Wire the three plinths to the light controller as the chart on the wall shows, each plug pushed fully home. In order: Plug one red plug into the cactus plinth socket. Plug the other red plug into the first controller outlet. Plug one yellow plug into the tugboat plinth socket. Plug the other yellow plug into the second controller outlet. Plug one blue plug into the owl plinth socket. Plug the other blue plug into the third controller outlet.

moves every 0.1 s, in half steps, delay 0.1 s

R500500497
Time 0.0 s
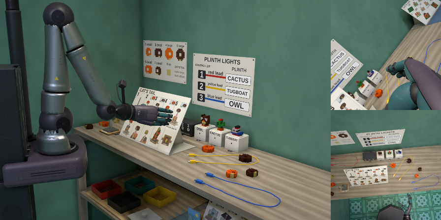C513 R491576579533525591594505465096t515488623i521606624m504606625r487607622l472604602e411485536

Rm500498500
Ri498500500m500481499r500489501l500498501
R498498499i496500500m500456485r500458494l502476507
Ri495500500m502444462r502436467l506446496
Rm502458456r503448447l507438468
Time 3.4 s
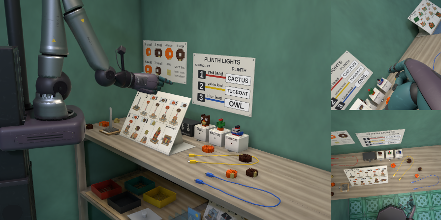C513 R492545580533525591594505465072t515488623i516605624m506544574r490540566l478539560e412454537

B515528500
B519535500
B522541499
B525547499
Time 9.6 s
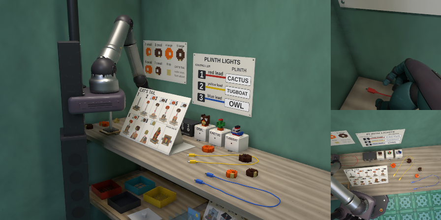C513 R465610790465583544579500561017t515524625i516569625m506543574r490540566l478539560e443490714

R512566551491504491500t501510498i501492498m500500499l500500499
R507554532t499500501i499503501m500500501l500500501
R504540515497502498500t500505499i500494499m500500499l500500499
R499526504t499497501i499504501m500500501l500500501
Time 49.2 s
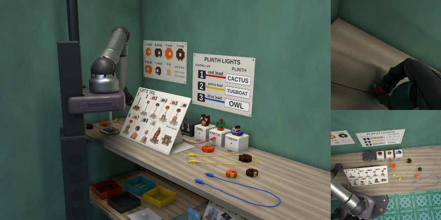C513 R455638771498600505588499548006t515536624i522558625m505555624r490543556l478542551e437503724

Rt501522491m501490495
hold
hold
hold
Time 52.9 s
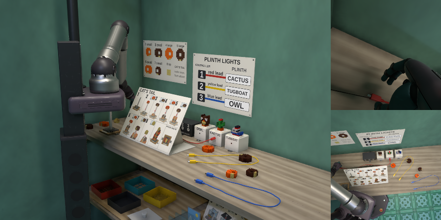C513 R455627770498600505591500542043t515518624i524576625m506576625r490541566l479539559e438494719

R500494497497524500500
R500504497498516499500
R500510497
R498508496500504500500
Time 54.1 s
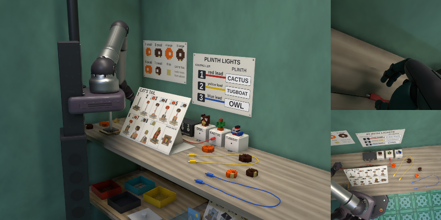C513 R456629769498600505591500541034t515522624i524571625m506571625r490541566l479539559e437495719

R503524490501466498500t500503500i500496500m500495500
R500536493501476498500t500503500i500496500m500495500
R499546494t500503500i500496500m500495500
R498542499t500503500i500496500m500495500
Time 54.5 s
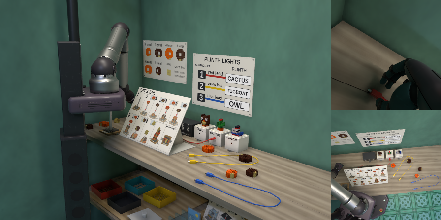C513 R456634768497600504582500557025t515525624i524566625m506565625r490541566l479539559e438498721

R500530500t500504500i500496500m500495500
R498516499i500496500m500495500
Rt500504500i500496500m500495500
Rt500504500i500495500m500495500
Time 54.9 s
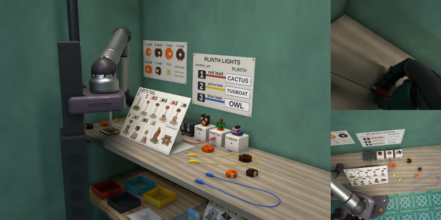C513 R456640768497600505582499557016t515529624i524561625m506558626r490541566l479539559e439503724

Rt500504500i500495500m500495500
Rt499499500i500495500m500499500
Ri500495500
Rt500510497i499497498m500495497r500500499
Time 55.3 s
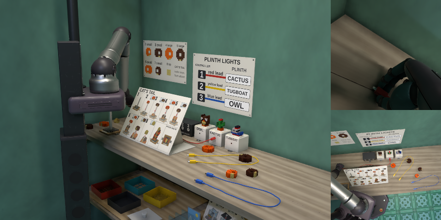C513 R456640768498600505582499557011t515530625i524557626m506556626r490541566l479539559e439503724

Rt502521493i498494497m499490495r500500497l500500498
Rt504528490i498491496m499487494l501500497
R501490498i498490496m499487494r500500497
R501478498t503524491i498489496r500500497l501501497
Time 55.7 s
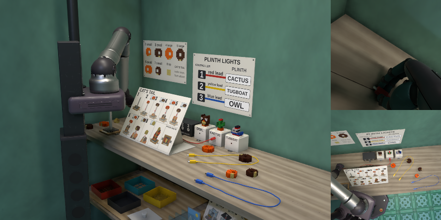C513 R456640768497600505582499557008t516533624i524556625m506555625r490541563l479539557e439504724

R506458495502504501500i497488495m499487493r500500497
R517440490500512503500r500500497l500500498
R533430482502524504500t502524491r500500497l500500498e497442466
R547428472504534505500
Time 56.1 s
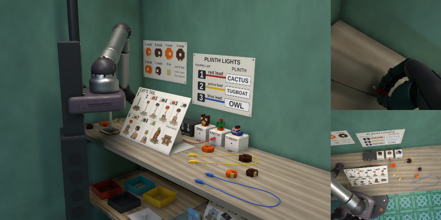C513 R458632767497600505585500553007t516533624i523556625m507555626r490540560l479540554e440498721

R556432467505540504500r500501497l500501498
R563438461505544504500
R560448457504546505500
R558456453502546504500
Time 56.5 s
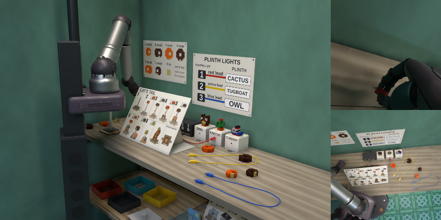C513 R469620762496599509595501530007t516533624i523556625m507555626r490541557l479541552e441488714

R556464449502544504500i498489495r499501499l500501499
R556470447500544503500
R557474442500544503500
R555480441499546502500
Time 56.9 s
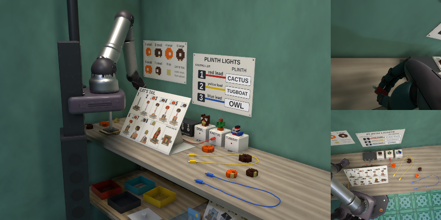C513 R479614753496599512600503503007t516533624i523556625m507555626r490542556l478542551e445482708

R553482437499546502500
R551488436499546502500
R553492434498544503500
R555498434496544502500
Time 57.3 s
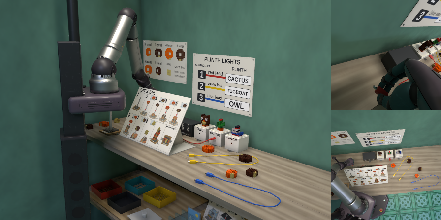C513 R489611742498599512596505474007t516533624i523556625m507555626r490542556l478542551e450480703

R555502434494544501500
R555510431494544501500
R555516431493544500500e544520497
R556524429490544500500
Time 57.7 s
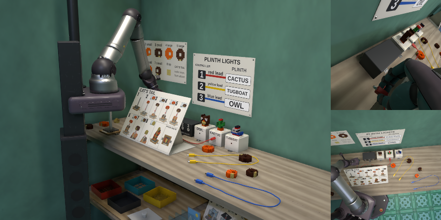C513 R499612730500600510586505449007t516533624i523556625m507555626r490542556l478542551e455480702

R556536429489544502500
R556546429489544502500
R548558441490536503500
R530566462494522501500
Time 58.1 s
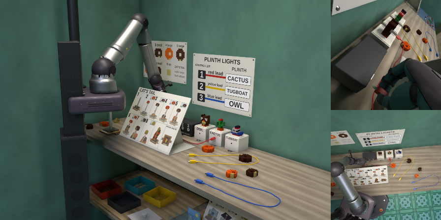C513 R509619718501600503568501427007t516533624i523556625m507555626r490542556l478542551e465487702

R513564482497510500500
R501552491
R498532496
hold
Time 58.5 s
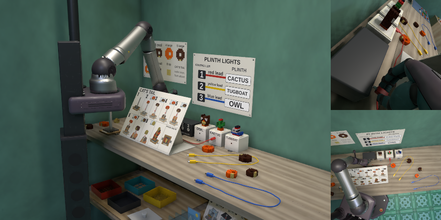C513 R512630714500600500563500422007t516533624i523556625m507555626r490542556l478542551e470496707

hold
hold
R500500503500498500500
R501500506500496500500
R503500507t501524490i499490496m498486492r500501499
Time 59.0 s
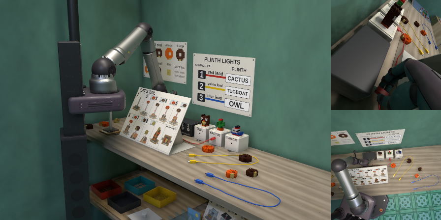C513 R512631714501600500563500422007t516533624i523556625m507555626r490542556l478542551e470498708

R504498505
R505498506e510504497
R506498505
R505498504
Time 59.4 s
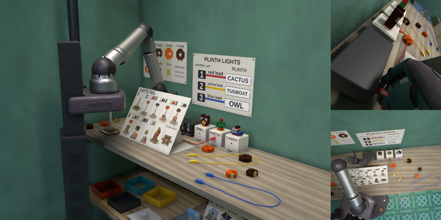C513 R513631716501600500564500423007t516533624i524557625m506555625r490543556l478542551e471499708

R506498502
hold
hold
hold
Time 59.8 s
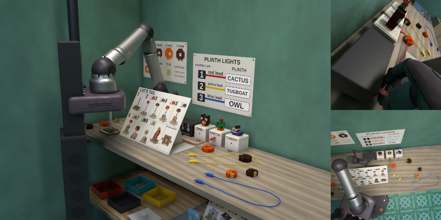C513 R514631717500600500564500423007t515533624i524556625m506555625r490543556l478542551e472499708

R503500502501508498500t503528488i497489495m499484491
R503500502501518498500t505537482i496484493m498480488
R505500504501524498500t506538481i496483493
R504498501500524500500t507539480i497482492
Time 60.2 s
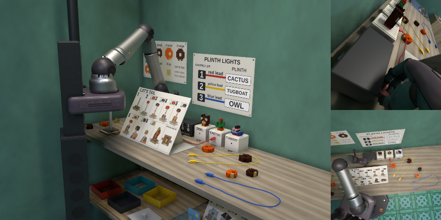C513 R514632717501600500559500420007t514533624i522556624m504555625r490543556l478542551e472500708

R504498501502516501500m499479488
Rm498479487
Ri498484493
hold
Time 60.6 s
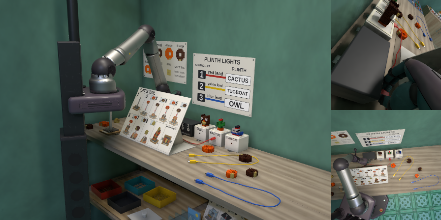C513 R514631717500600501552500415007t513533624i523555624m507555626r490543556l478542551e474501707

hold
R504500501i495487494m497478486
R504500501
Rt508539479
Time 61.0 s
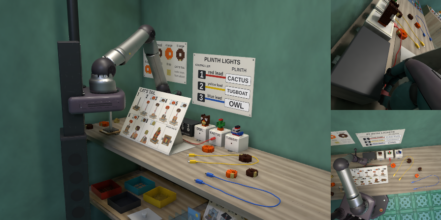C513 R514632717500600501552500414006t513533624i526554624m507555626r490543556l478542551e474501707

R506498502
R508498503501502498500t509539479i496486493
R509498504
R511498508501504498500
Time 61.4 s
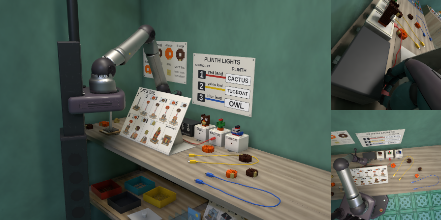C513 R514632717500600501551500414006t513533624i525554624m507555626r490543556l478542551e474501707

R513498509503506500500
R513498512
R515498513504504498500t511539479m497476485
R517498515
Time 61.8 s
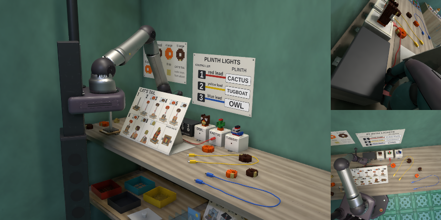C513 R515632717500600501549501413006t512534623i525554624m507556626r490543556l478542551e475502707

R513498512
R513498512t508538480i494484492m498478487
hold
hold
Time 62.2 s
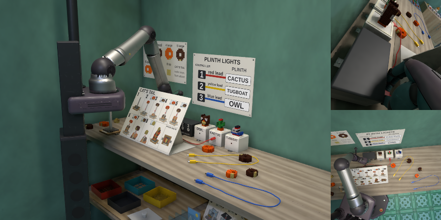C513 R516631718501600501548501412006t510534623i519555624m506556626r490543556l478542551e475502707

Ri503481491
hold
Rt510529488i503482492m500483491
R504498505t503510497i501495498m500494497
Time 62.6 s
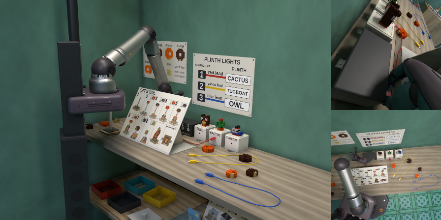C513 R516632719501600501548501412006t508534623i518555624m505556626r490543556l478542551e475502707

R499498502t500499500i499501500m501501500
R494498498t501497500i499503500m502502500
R494498495t501495500i498504500m501504500
R494494495t505484500i500518500m500517498r500498504l500499504
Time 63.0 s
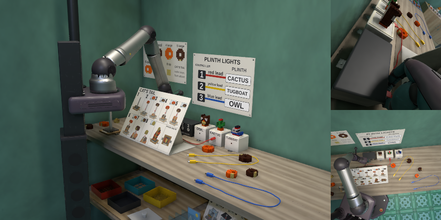C513 R516632719501600502549501413011t507532623i516557624m504559627r490543556l478542551e475502707

R494486495t508481501i503517501m501516499r500499503l500499503
R495474494t507487501i506514501r500498507l501498506
R494460491t504497501m501504500r500499504l500499503
R491440489500496500500i504502500m501501500l500500503e487452473
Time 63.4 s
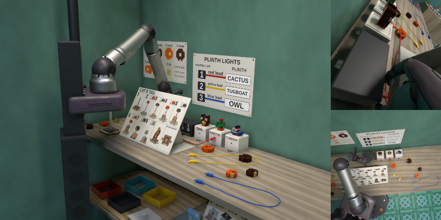C513 R515629718501600502548501413045t514515624i520574625m505575625r490541561l478540556e474500707

R489420485501490498500r500500502l500500502e478436462
R487402481500484497500r500500502e465420453
R486390478501480496500t500501500i501500500r500500502e457412444
R490384476501476496500r500500502l501500501
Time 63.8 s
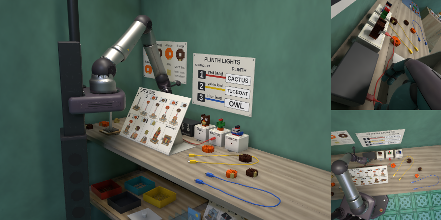C513 R513614716502600502554501416044t515517624i523576625m506576626r490540564l478540558e470489701

R496384468502478497500r500500502
R505388459502482497500l501500501
R512390452502486497500
R522394446501488496500
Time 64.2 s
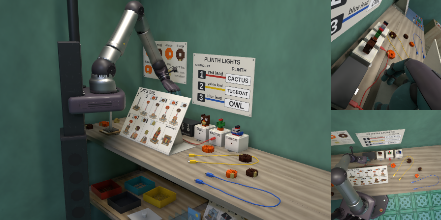C513 R513593710504600504565501424043t515518624i524576625m506576626r490540566l479540559e460472687

R527398438502490497500
R532406432502492497500
R537412425502494497500
R540422418504494495500
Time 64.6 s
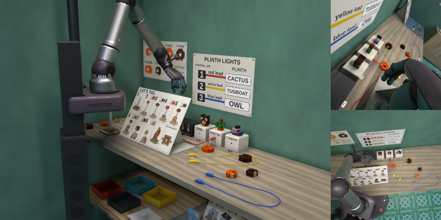C513 R519576699506600506569500428043t515518624i524576625m506576626r490540566l479539559e452462672

R543432410505492494500
R546446402506492495500
R547456398506490495500
R542468407506492495500
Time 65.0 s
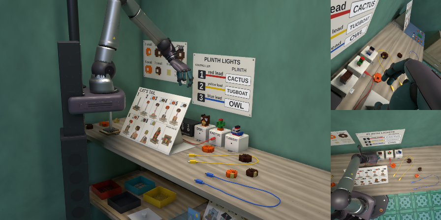C513 R527564684508599510573501431043t515518624i524576625m506576626r490540566l479539559e444457659

R534476423505494494500
R523484445504496495500
R515488462502496497500
R508492479
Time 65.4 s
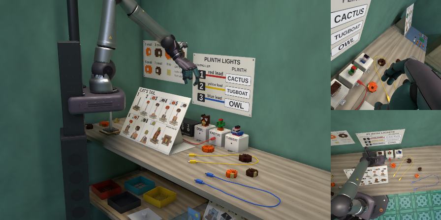C513 R533560671511599513576500434043t515518624i524576625m506576626r490540566l479539559e440455654

hold
hold
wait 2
Rt500497501i499505501m500495498
Rt500488502i497515502m499482488
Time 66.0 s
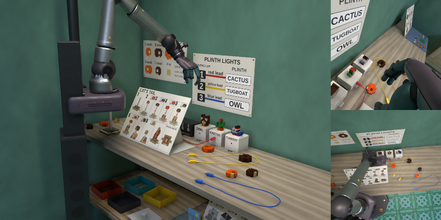C513 R534559669511599513576500435043t515518624i524576625m506576625r490540566l479539559e439455653

Rt500478500i495523500m499470468
Rt500475498i494524498m500474458
Rt500481497i494516496m501486464
Ri496508498m501497484
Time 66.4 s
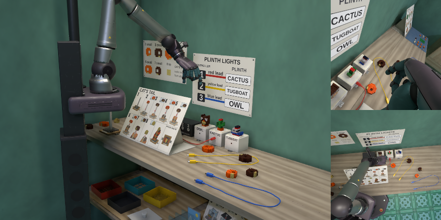C513 R534559669511599513576500435064t515494625i518601625m505544588r490540566l479539559e439455653

Rm501499494
Rm500500496
B500499500
B503493500
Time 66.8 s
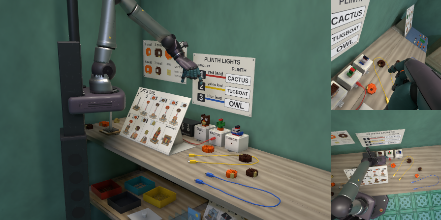C513 R534559669511599513576500435072t515488623i515606624m506543576r490540566l479539559e439455653

B509481500
B515467500
B519456500
B522449500
